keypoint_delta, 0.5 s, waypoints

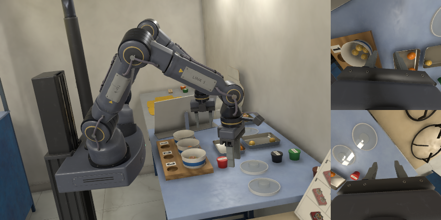R 170 481 953, 1 100 1, -50 1 -87, 49. L 125 526 1428, 0 100 0, 99 0 -15, 49. Base. Camera 1472, -3 29 96, 99 11 0

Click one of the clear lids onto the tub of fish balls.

R500500500 L670529559485500464519501535 B500500500
